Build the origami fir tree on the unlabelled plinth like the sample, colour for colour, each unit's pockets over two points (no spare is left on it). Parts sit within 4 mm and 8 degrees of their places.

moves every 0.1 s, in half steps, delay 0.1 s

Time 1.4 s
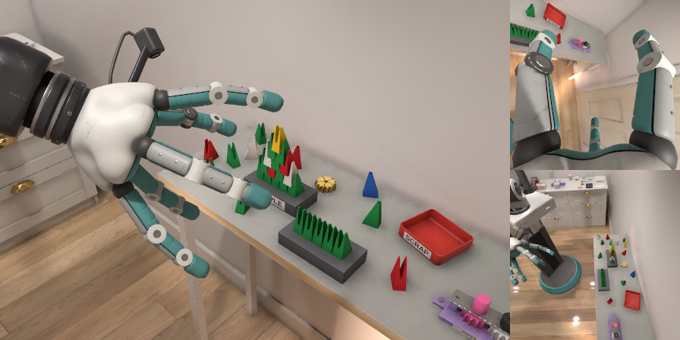C535 R491568339584554509504509401158t500410647i585472647m553573647r447573647l415472647e387452365

hold
B504497500
B513489500
R503500497 B524478500
B534470499
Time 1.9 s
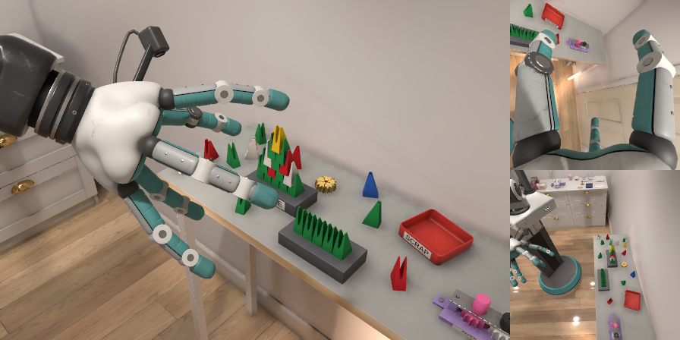C535 R494567337584553508504509400158t500410647i585472647m553573647r447573647l415472647e390452363

B539465499
B539466499
B533471500
B524479500
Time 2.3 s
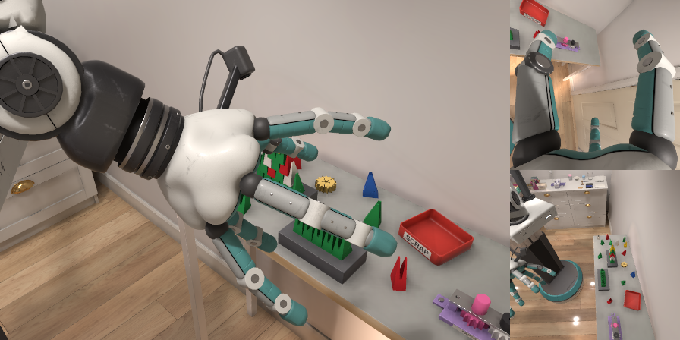C535 R516568325584554508504509401158t500410647i585472647m553573647r447573647l415472647e409452353

B512489500
hold
hold
hold
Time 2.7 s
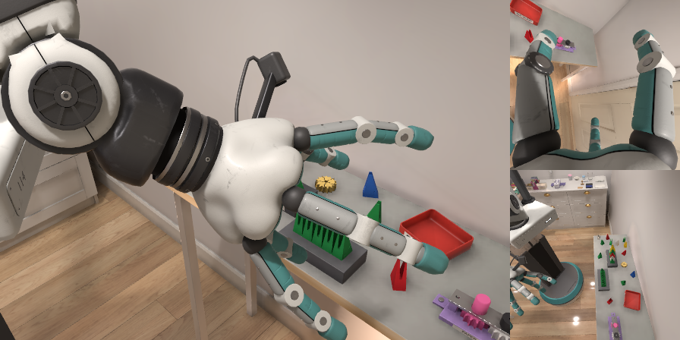C535 R520568322584554508504509401158t500410647i585472647m553573647r447573647l415472647e416452348

hold
hold
hold
R498500499
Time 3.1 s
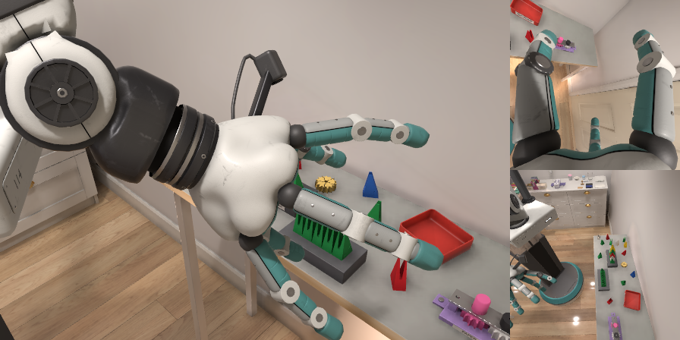C535 R520568322584554508504509401158t500410647i585472647m553573647r447573647l415472647e416452348

hold
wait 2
Ri502499499l498499499
Ri510497495l490497495
Ri519494489l481494489
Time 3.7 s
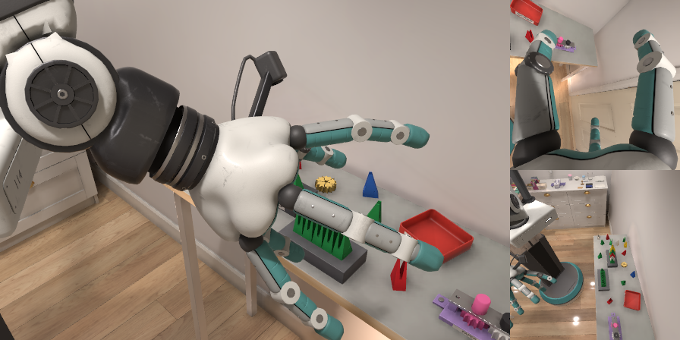C535 R520568322584554508504509401158t500410647i586472646m553573647r447573647l414472646e417452348

Ri518494489l482494489
Ri516495489l484495489
Ri513496490l487496490
hold
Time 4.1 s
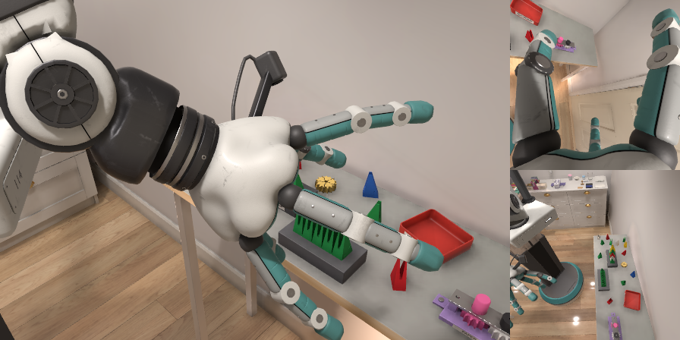C535 R520568322584554508504509401158t500410647i606465635m553573647r447573647l394465635e417452348

hold
R500498500
R507496505500498500500t500504500m498497500r502497500
R514492514497494501500t500507500m496494500r504494500
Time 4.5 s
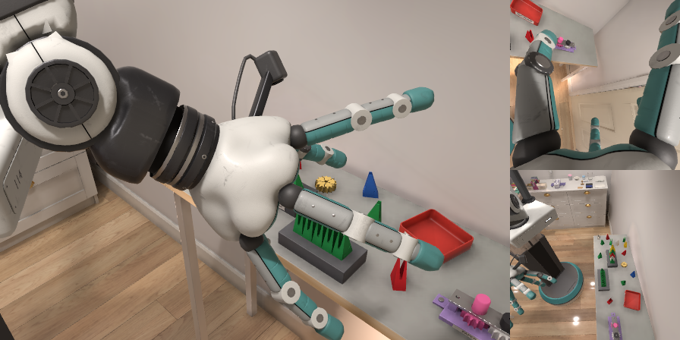C535 R520568322584554508504509401158t500410647i613463629m553573647r447573647l387463629e417452348

R512490535486484507500t500510500m494492500r506492500
R505492558475472514500t500511500m494491500r506491500
R493496577463458517500t500509500m494491500r506491500
R483504586456450519500t500507500m494491500r506491500
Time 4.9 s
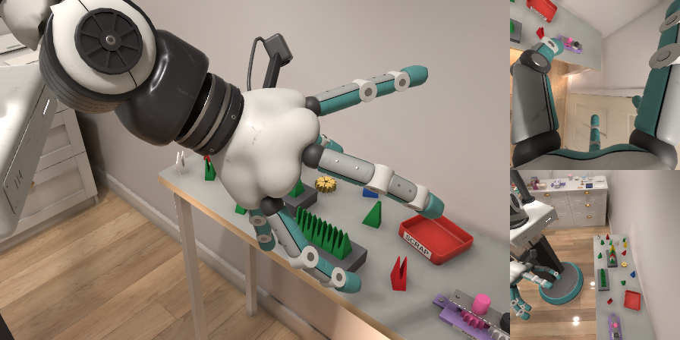C535 R522567332578561514520496402140t500422647i613463629m546563647r454563647l387463629e414451351

R477512584456448519500t500505500m493491500r507491500
R478518577460450519500t500505500m493491500r507491500
R479522575465450516500t500506500m493491500r507491500
R475526578468448515500t500507500m493491500r507491500
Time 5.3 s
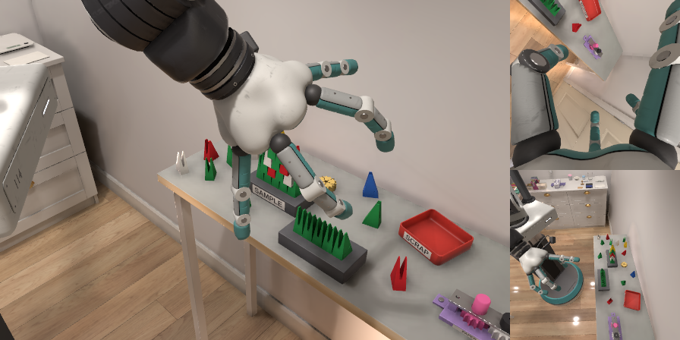C535 R517570351562576518557472423118t500429647i613463629m538553647r462553647l387463629e408450356

R472530581468448515500t500508500m493491500r507491500
R468536586469446513500t500508500m493491500r507491500
R466540590467442513500t500509500m493490500r507490500
R466542592470440512500t500509500m494491500r506491500
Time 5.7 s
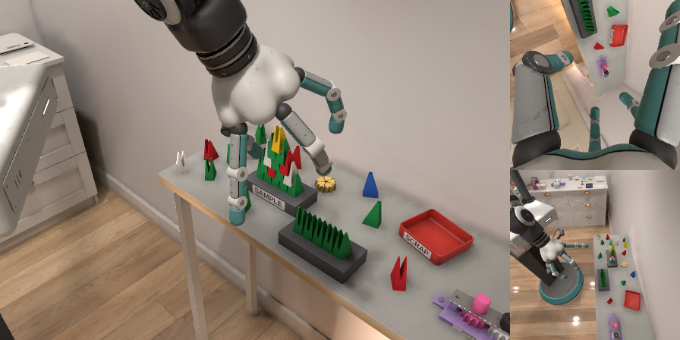C535 R510578370546587519585464461095t500439647i613463629m531542647r469542647l387463629e410451357

R466544592470440510500t500508500m497496500r503496500
R464546591472440506500t500509500m498497500r502497500
R462548590474440505500t500510500
R461548588475440503500t500501499m498498499r502498499
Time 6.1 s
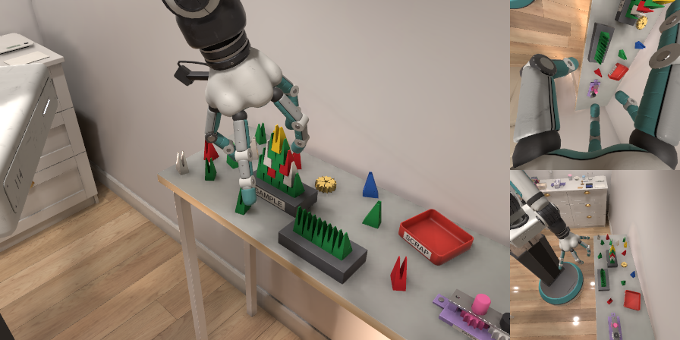C535 R502589391532593515593466511078t500449647i613463629m526536647r474536647l387463629e418452361

R459548587476440501500t500504499i497501502m496495499r504495499l503501502
R455548585477438499500i499500500m499499500r501499500l501500500
R451550584475436499500t500502500m500499500r500499500
R450552581475432497500t500505499i500500501m499498499r501498499l500500501
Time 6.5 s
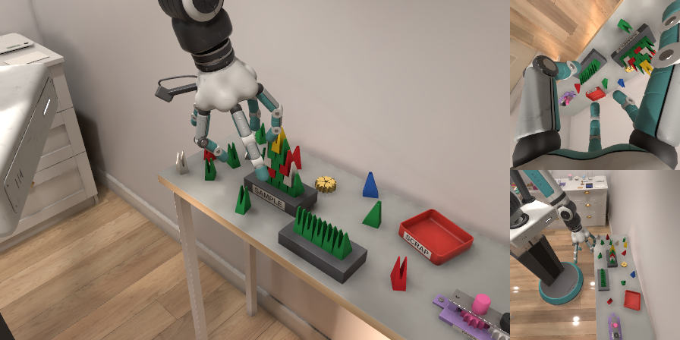C535 R493600411526596510577474559069t500454646i611464630m524533647r476533646l389464630e427455372

R448552581475430497500t500501500i502500499m501501500r499501500l498500499
R445554577475432497500m500501500r500501500
R442556569478436496500t500501501m501502501r499502501
R446554560484448496500
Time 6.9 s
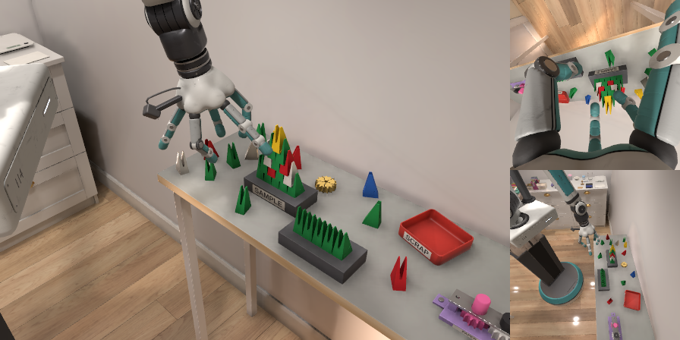C535 R481612429525597503535488593069t500456646i613464629m524534646r476534646l387464629e432461388

R453552548488462497500m501501500r499501500
R467544530494478500500
R481534514500490500500
R490524504
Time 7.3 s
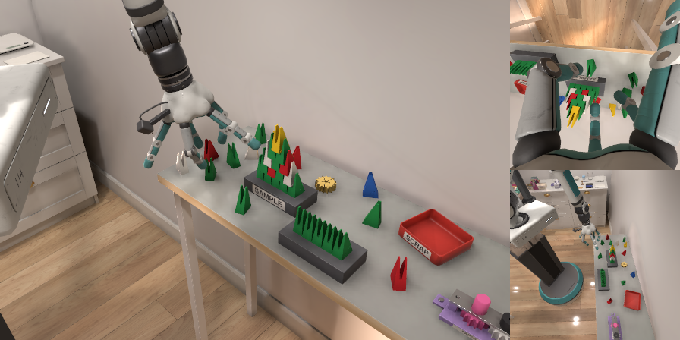C535 R472623439526596502510496599069t500457647i613464629m525535647r475535647l387464629e433469402

R494518500
R496512499500500500500
R498506499
hold
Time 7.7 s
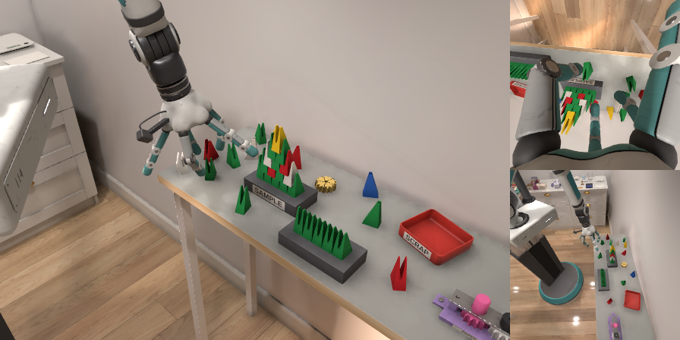C535 R471627439526597502510495599070t500457647i613464629m525535646r475535646l387464629e434472406

hold
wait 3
R498496495
hold
hold
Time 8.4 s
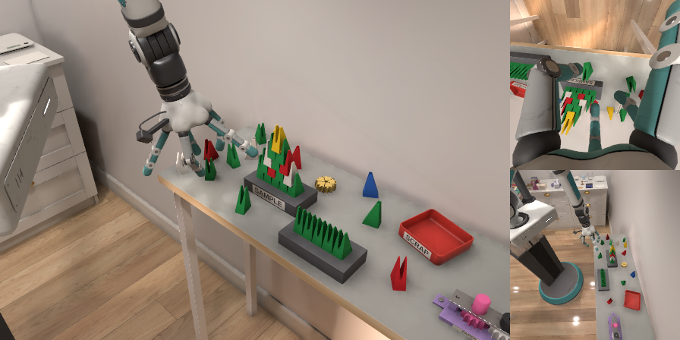C535 R471627439526597502510495599070t500457647i613464629m525535646r475535646l387464629e434472406

R498498499t500501500
R493500506500498500500t500504500m498497500r502497500
R485502516501492498500t500507500m496494500r504494500
R475504535501476496500t500510500m494492500r506492500
R467504556500460494500t500511500m493491500r507491500
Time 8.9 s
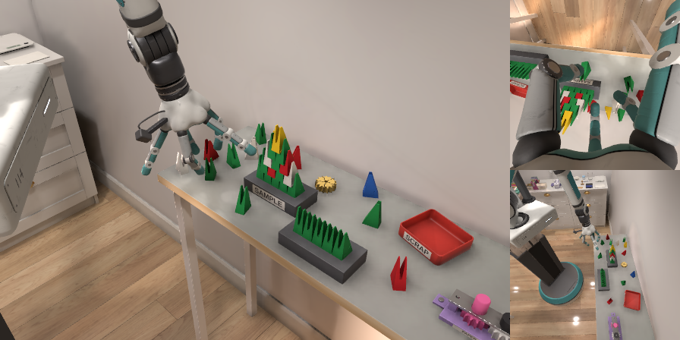C535 R470628441527596503507495600064t500461647i613464629m524533646r476533646l387464629e433472407

R460506574499448491500t500512500m493490500r507490500
R453506587499442491500t500506500
R448510591501446492500t500504499i499500501m498497499r502497499l501500501
R450516588502456494500t500501500i500499500m499499500r501499500l500499500
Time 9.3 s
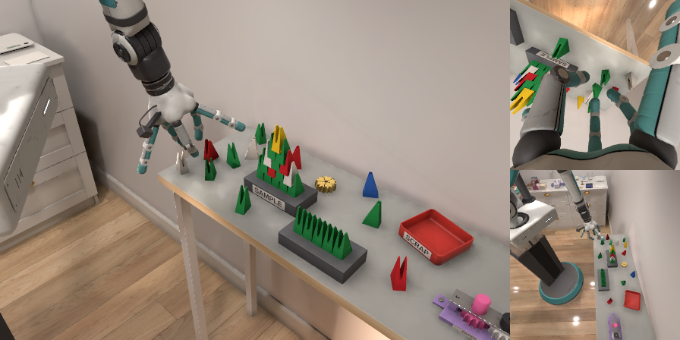C535 R461629457529595513469497595039t500474647i613464629m516522647r484522647l387464629e427476414

R457528575503474499500t500503500m498497500r502497500
R467538562504490501500t500502499m499498499r501498499
R480538539t500506497i497501502m496495498r504495498l503501502
R490534520t500501500i500501500m499499500r501499500l500501500
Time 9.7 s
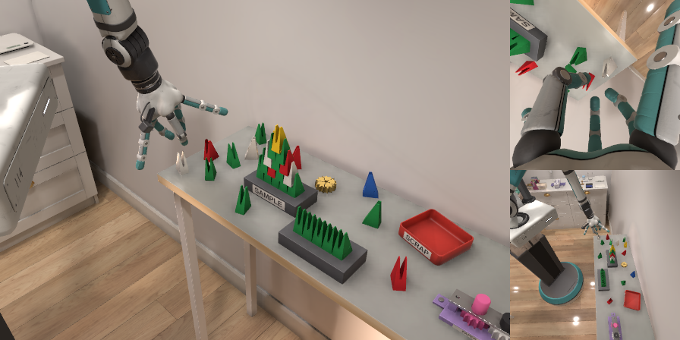C535 R452636475528594520449496586033t500476646i613463629m515520646r485520646l387463629e423483423

R495524507t500502500m499499500r501499500
R497516501502500501500t500504499i497501503m498497499r502497499l503501503
R498510499t500499501i501499499m501501501r499501501l499499499
R500506496t500501499i499500501m499498499r501498499l501500501
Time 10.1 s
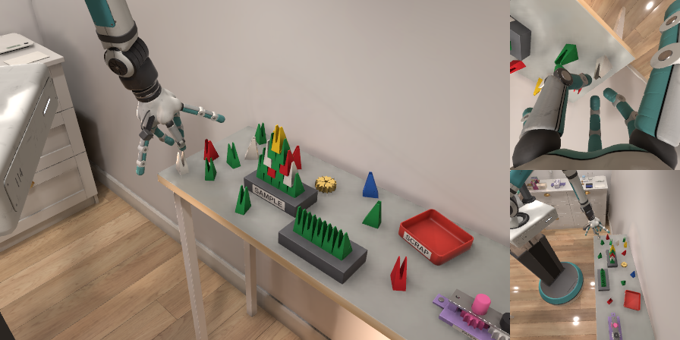C535 R450642478527594521449496586028t500479645i612464630m513518646r487518646l388464630e423489427

R500502496t500497501i502499498m501501501r499501501l498499498
Rt500498501
hold
hold
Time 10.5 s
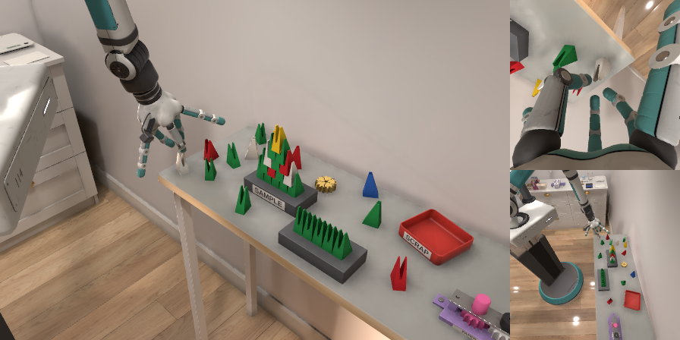C535 R450643478527594521449495586028t500478646i612463630m513518646r487518646l388463630e423490428

R499510497
R498524499
R500530500
R500530500
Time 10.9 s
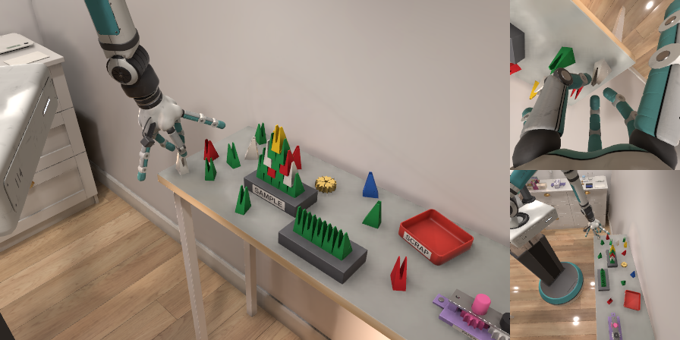C535 R450647478527594521449495586029t500477647i612463629m513518646r487518646l388463629e423492429

R499524497
R499516497
R499508497
hold
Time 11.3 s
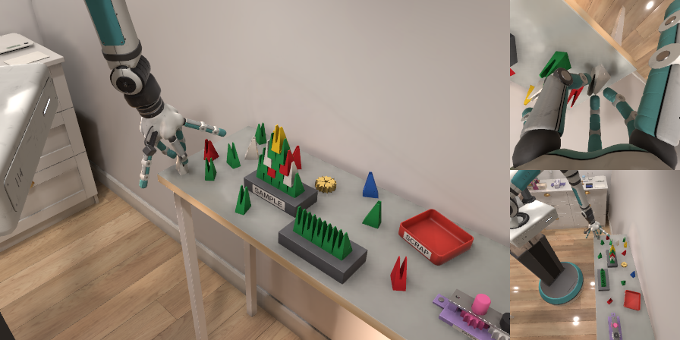C535 R450652479527594521449495586029t500477647i612463629m513518646r487518646l388463629e424497432

R499500497
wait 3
Rt500503500m498498500r502498500
R501500498t500505500m498497500r502497500
Rt500505500m497497500r503497500
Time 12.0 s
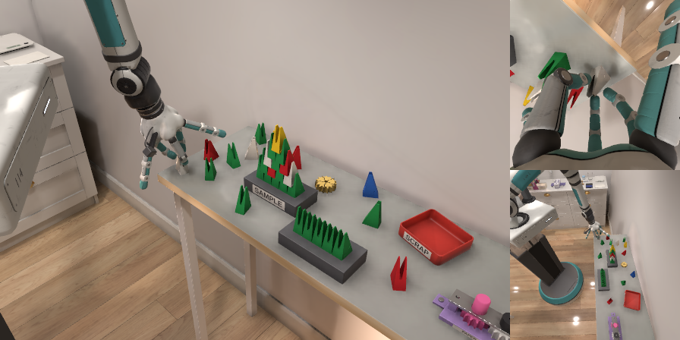C535 R450652479527594521449495586029t500477647i612463629m513518646r487518646l388463629e424497432

R500500496t500505500m497496500r503496500
Rt500505500
Rt500505500m498496500r502496500
Rt500505500m497496500r503496500
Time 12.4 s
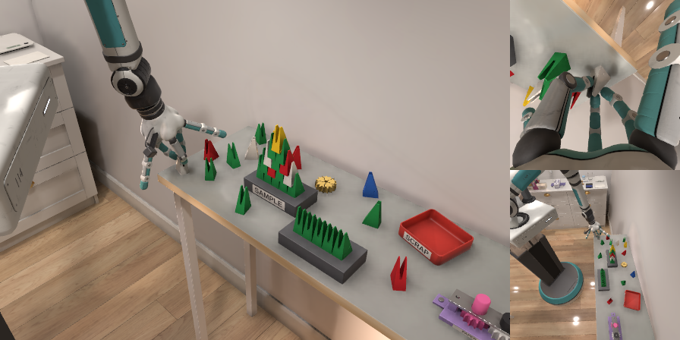C535 R450653479527594521449495586018t500484647i612463629m510514647r490514646l388463629e424497432

R499498497t500499500m501500500r503496500
R499490497t500502499m499498499r501499500
R500478496t500506496i497501502m498496497r502497497l503501502
R506456491501500498500t500508496i494502505m497495497l506502505
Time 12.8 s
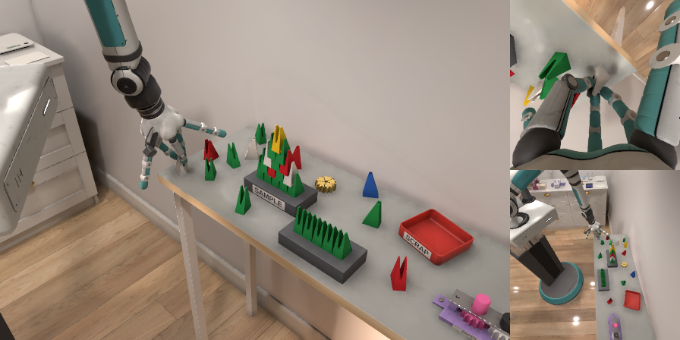C535 R450652479527594521449495586015t500484647i612463629m510513647r492512647l388463629e424497432

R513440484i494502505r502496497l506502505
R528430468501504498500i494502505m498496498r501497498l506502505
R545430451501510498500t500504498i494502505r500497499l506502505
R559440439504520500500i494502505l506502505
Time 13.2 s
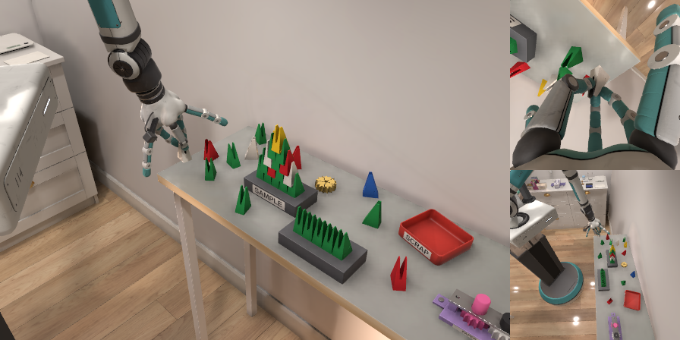C535 R454640475528593521450495587013t500487646i607465634m509513646r492512646l393465634e424486425

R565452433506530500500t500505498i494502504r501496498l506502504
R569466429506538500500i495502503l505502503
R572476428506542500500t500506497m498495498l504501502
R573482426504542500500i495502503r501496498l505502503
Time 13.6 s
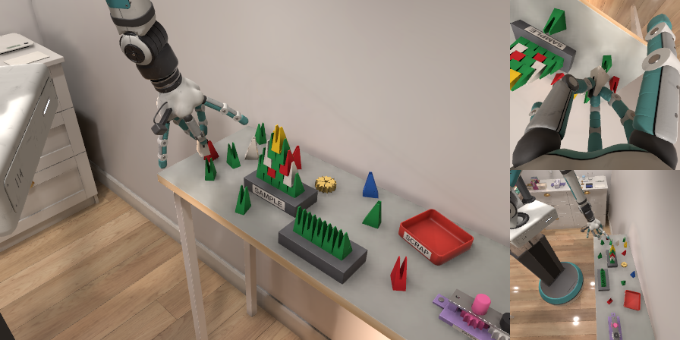C535 R469629461532593519470491595013t500486647i599468640m509513646r492512646l401468640e431477413

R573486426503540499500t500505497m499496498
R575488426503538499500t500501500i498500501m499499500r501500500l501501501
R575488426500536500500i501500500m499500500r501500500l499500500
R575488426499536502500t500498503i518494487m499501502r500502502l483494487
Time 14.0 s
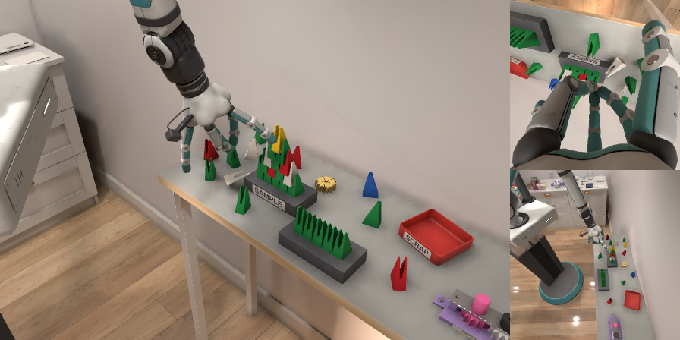C535 R486625445537592511501488599005t500492644i595469642m507509645r492508644l405469642e438474405

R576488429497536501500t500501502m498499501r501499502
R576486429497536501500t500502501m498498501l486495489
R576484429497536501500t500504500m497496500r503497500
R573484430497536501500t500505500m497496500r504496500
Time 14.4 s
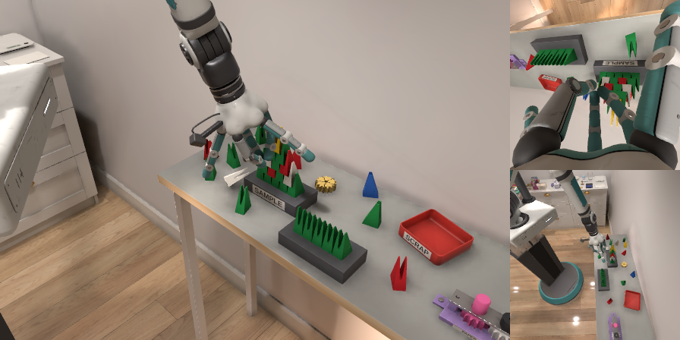C535 R503623429536593500528489595005t500491646i611464631m507509647r492509647l389464631e446474398

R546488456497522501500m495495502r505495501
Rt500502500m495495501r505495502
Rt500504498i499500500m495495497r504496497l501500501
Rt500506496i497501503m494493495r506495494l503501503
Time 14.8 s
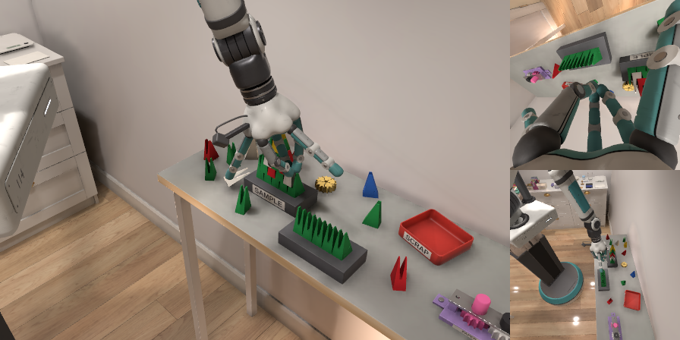C535 R514621420535594492544491590000t500494647i613463629m506507651r493507650l387463629e451474393

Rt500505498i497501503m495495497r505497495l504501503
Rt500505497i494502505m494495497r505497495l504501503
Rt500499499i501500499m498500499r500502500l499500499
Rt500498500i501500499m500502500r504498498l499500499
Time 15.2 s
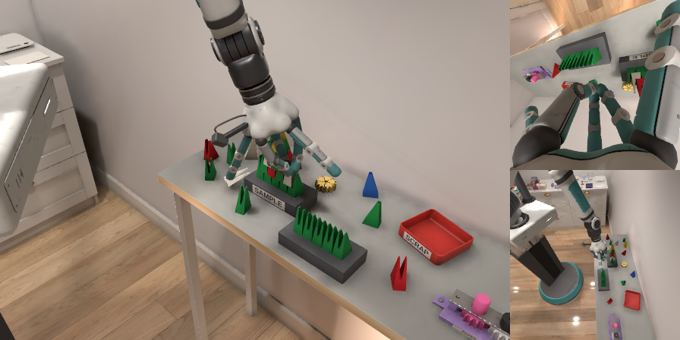C535 R513621420535593492543491590000t500495647i610464632m506506651r493507649l391464633e451474393

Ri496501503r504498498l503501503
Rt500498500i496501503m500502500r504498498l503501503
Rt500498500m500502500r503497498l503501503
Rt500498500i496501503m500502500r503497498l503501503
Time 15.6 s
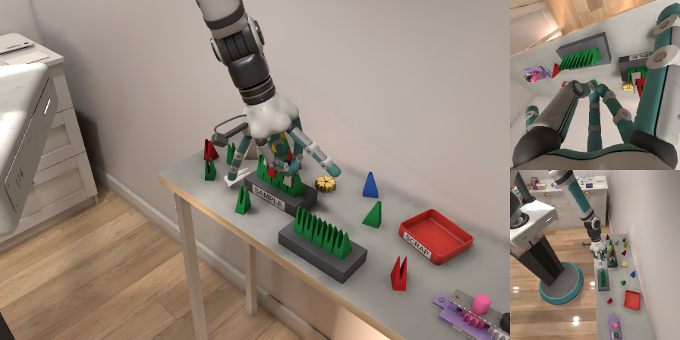C535 R513621420535593492543491590002t500493647i607465634m508508651r494507648l392465633e451474394

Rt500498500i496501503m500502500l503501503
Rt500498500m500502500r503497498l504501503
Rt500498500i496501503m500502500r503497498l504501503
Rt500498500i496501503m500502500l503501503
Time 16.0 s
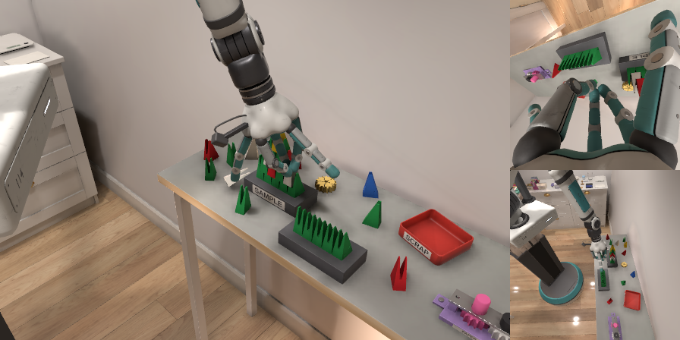C535 R513621420535593492543491590004t500491647i603466637m509510651r495505647l396466637e451474394

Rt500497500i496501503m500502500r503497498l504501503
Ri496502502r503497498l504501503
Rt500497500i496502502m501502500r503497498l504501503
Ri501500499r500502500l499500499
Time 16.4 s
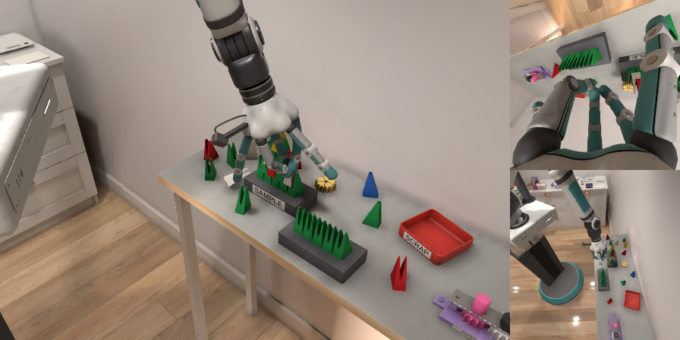C535 R513621420535593492543491590005t500488647i598468640m509512651r497502646l401467640e451474394

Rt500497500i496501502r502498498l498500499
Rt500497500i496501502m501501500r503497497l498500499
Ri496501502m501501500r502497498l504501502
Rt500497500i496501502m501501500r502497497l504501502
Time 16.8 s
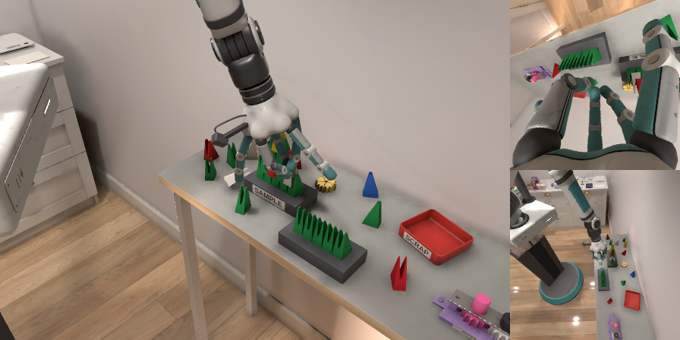C535 R513621420535593492543491590006t500484647i595469642m510513651r499501644l402468642e451474394

Rt500497500i496501502m501501500r502497497
Rt500497500m501501500l504501502
Rt500497500i496502502m501501500r502497497l504501502
Rt500497500i496502502m501501500r502497497
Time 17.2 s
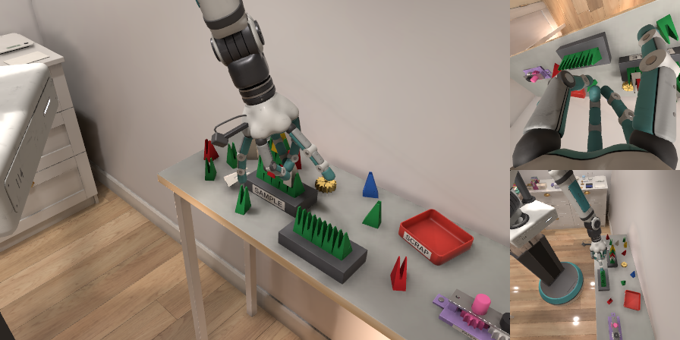C535 R513621420535593492543491590011t500481647i590470644m511514651r502497640l407470644e451474394

Rt500497500i496502502m501501500r502497497l504502502
Rt500497500i496501502m501502500r502497497l504502502
Rt500497500i496501502r502497497l504502502
Rt500497500i496501502r502497497l504501502
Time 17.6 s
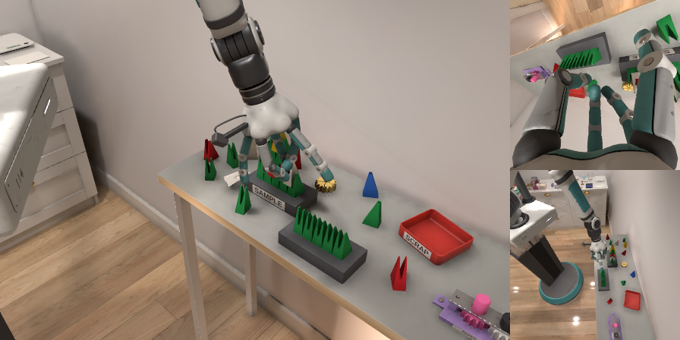C535 R513621420535593492543491590017t500477647i586472646m512516651r504494637l412472647e451474394

Rt500493500i487504504m504505500r505494492l515505505
R497500501t500488500m504505500r504494493l515505505
R494500509t500487500i490503503m504505500r504495493l515505505
R486494518503502499500t500486500i492503501m504505499r502497494l515505503
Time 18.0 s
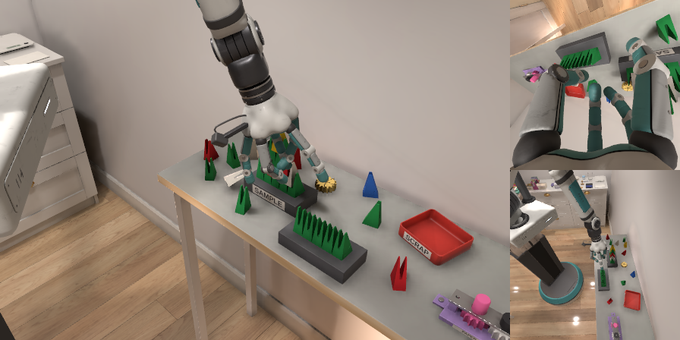C535 R513621420535593492543491590032t500468647i575476650m514520650r508488630l425476651e451474394

R481484527506504496500t500484500i494502501m503505499r502498495l515505503
R472476538510510496500t500485500i495502500m502503499r501498495l515505502
R462470547512518496500i495502500m500500498r501498495l515505501
R456476556512520498500i495501500m498498498r501498495l515505500
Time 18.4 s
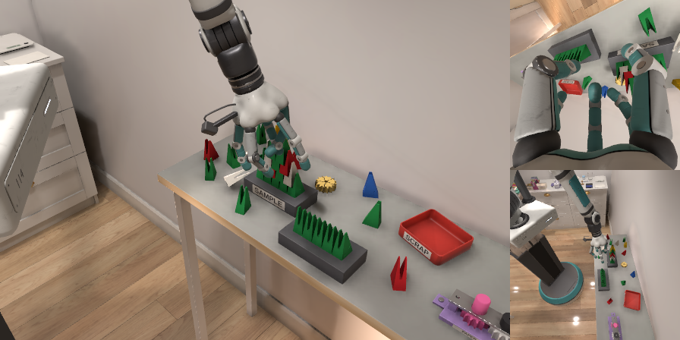C535 R508618428537593495548485586050t500450647i568478651m518524649r511485624l441481655e447473395

R453490563509520504500i495501500m498497498r501498495l515505500
R455510568504522512500i495501499r501499495l515505499
R460526568499522519500i496502499r501499495l512504498
R464538568490522526500i496502499m500500499r501499495
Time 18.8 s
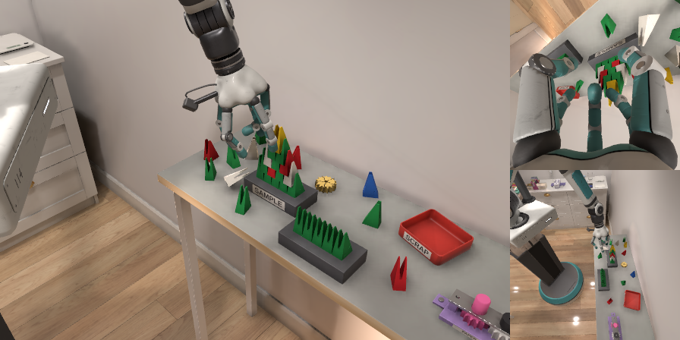C535 R498618443531595493563485576051t500447647i562480651m516522647r512483618l459487654e441473401

R468546565481522531500i495502499r501499495l506502498
R471550562476522533500i495502499r501499495l505502498
R476552555472520532500i495501499r501499495l505501498
R481552548472518528500i495501499r500500495l504501498
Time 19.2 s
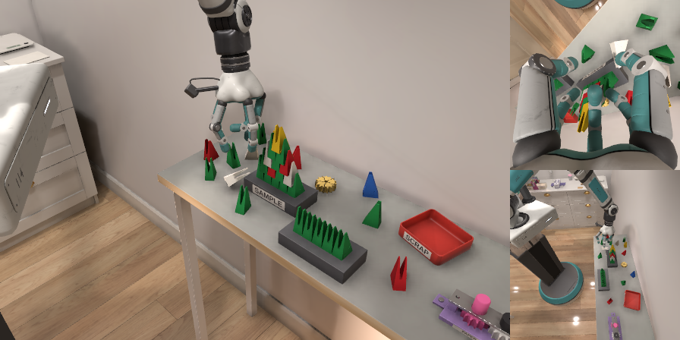C535 R491628457506597474576512564052t500447647i556482649m516521646r513482612l467489652e446489416

R486550540474516522500i495501498r500500496l504501498
R489548534476512518500r500500496l504501498
R490542524482508512500i496502498r500500495l504501497
R493536517488506508500r500500495l504501497
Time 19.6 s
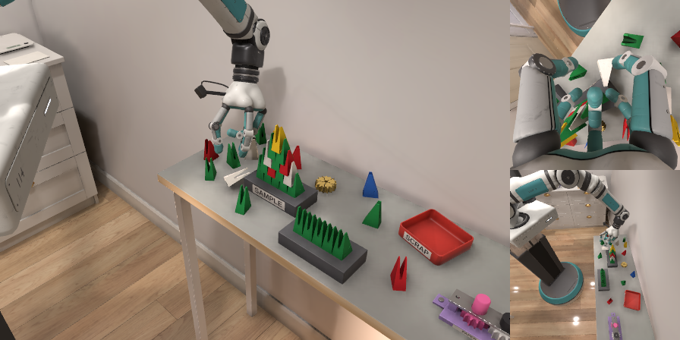C535 R487640466487589456578537551052t500447647i551483648m516522646r513482607l471491649e451516427

R498524510494504504500r500500495l503501498
R499518504i499500500r500500495
R497512501r500500495
R498508499r500500495
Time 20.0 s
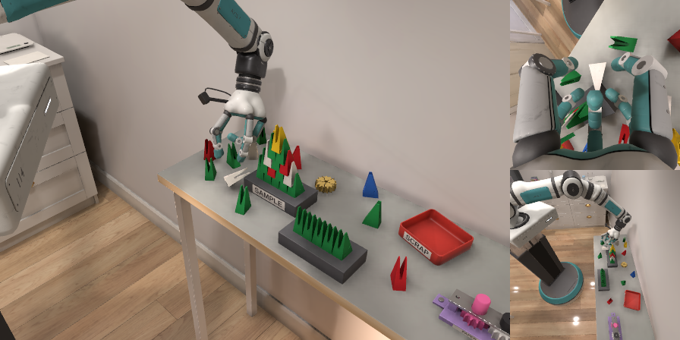C535 R487645468483586452578541547052t500447647i549484647m516522646r513482601l475492647e452529430

R500504500r500501495
Rr499501496
R499500497r499501496
hold
